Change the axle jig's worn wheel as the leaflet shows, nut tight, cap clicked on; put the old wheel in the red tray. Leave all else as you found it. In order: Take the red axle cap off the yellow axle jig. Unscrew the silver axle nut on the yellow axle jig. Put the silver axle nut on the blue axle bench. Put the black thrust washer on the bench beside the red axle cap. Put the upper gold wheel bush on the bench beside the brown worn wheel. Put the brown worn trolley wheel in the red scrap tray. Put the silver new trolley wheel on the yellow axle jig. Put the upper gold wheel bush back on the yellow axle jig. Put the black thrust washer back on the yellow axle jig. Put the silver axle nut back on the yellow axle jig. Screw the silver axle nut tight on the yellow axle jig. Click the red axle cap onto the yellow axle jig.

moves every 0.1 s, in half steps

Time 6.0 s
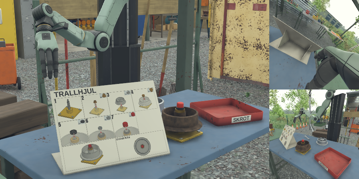C515 R416578636500600500528500404115t519487648i527625649m505626650r484626645e454559720

hold
hold
Rr500498500
Ri502500500m501500500r500477500
Ri503500500m502500500r501439484
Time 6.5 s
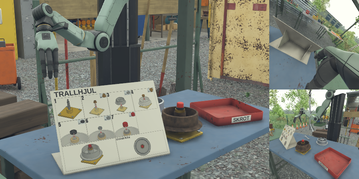C515 R416578636500600500529500404115t519487648i528625649m506626650r484610646e454559720

Rm503500500r502428448
Rr502453438
Rr502486455
Rr501499486
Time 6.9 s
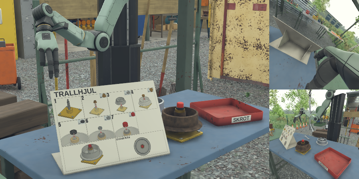C515 R416578636500600500528500404115t519487647i530625649m508626650r486548582e454559720

Rr501500495
R504500498500498500500t500502501i500496501m500498500r500500498
R514498488502492504500t500505501i500492501m500495500
R531496476503484510500t500508501i500490500m500492500
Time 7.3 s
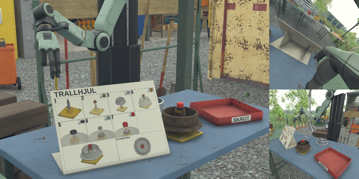C515 R418578634498600501533502405111t519490648i530618650m508622650r487548580e455558719

R554492458503472512500t500510501i501490500m500490500
R578488443504462518500t500510501i501490500m500489500
R595484434503456522500i500490500m500489500
R606482429503452522500t500504499i500490500m500489500
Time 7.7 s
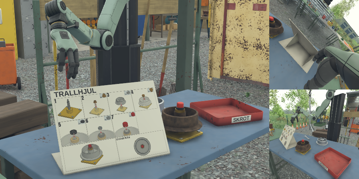C515 R435575621483598501558511420086t520502650i531605650m508608650r487548580e460556710

R610480430503450522500t500503498i500490500m500490500
R610478433503450522500t500506499i500489500m500490500
R609478434502452521500t500509499i500489500m500489500
R609478434500454517500t500510500i500495500m500490500
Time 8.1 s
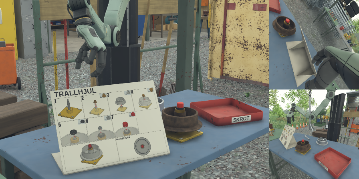C515 R459571606467594493581525447064t520510649i531591650m508595650r487548580e470549696

R609476434500456517500t500511500i500497500m500495500
R608474433500458517500t500511500m500497500
R606474435498460516500t500503500i500496500m500497500r500500499
R608474436496462515500t501514498i499491499m500491498r500500497
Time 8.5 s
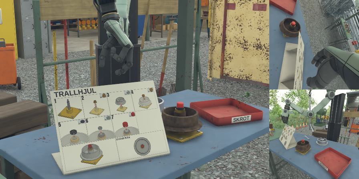C515 R483565591458589481590537475050t520520649i531588650m508589650r487548579e483540683

R608470439498462513500t500501500i500501500m500499500r500501500
R607468440498462513500t500501500i500503500m500503500r500500501
R609468444498464513500
R609468452498466513500
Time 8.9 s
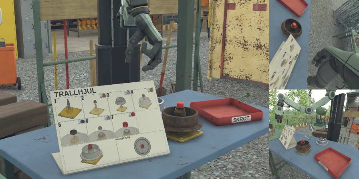C515 R507558578456584468588547500048t520523648i531589650m508590649r487548580e497525672

R597468460496470512500
R582472471496474509500
R558478483498480506500
R534486491498488503500
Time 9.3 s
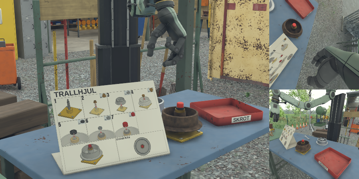C515 R524553572456580459584553515048t520523648i531589650m508590649r487548580e508513667

R515494494
R504498498500498500500
hold
hold
hold
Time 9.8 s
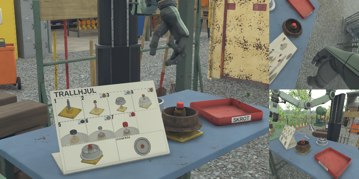C515 R525552571457580458583553516048t520523648i531589650m508590649r487548580e509511667

R507516508500508497500
R515534516499516494500
R526552529499524492500
R536566539497534488500
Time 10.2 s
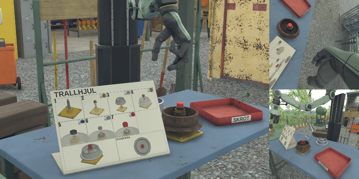C515 R528559575455582463586550506048t520523648i531589650m508590649r487548580e510518670

R545580554496542485500
R546584565496544482500
R545584574497546480500
R543580580497546478500
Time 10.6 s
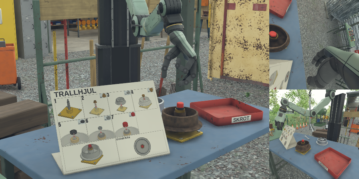C515 R538577589456587476589538474048t520523648i531589650m508590649r487548580e512539685

R539574584498546476500
R537568590499546474500
R536562595500546473500
R531554598500546473500
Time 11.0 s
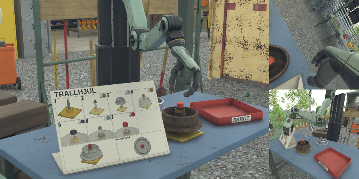C515 R547593610468594489580520443048t520523648i531589650m508590649r487548580e510557706

R528544603500546470500
R522536604501544468500
R518526596503540470500
R512516584503534472500
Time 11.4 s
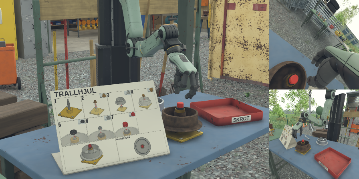C515 R553601633489599497559504420048t520523648i531589650m508590649r487548580e503569730

R507508560504524478500
R506504539505514486500
R504502518502506494500
R499502504501502498500
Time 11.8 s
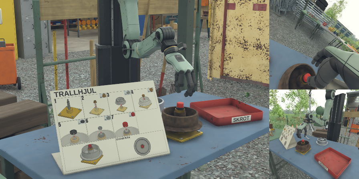C515 R554602643500600499549499413048t520523648i531589650m508590649r487548580e499571741

hold
R500500500
hold
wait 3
R501500498
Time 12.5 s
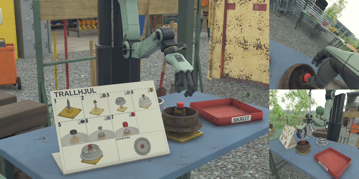C515 R554602643500600500548500412048t520523648i531589650m508590649r487548580e499571741

hold
hold
hold
R491520506
R483542510
